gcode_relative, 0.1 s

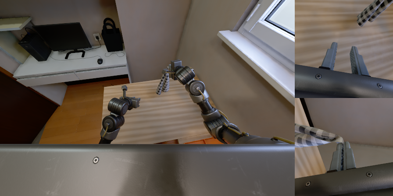R 661 -161 385, 88 14 -46, 43 17 89, 2. L 464 74 279, 64 -30 -71, -29 -95 14, 28. Base. Head 0 58. Camera 119 -1 844, 53 0 -85, 0 -100 0

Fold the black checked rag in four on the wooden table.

T1 G91 G1 X-12.1 Y7.4 Z9.0 A0.4 B-0.2 C0.8 S3.9
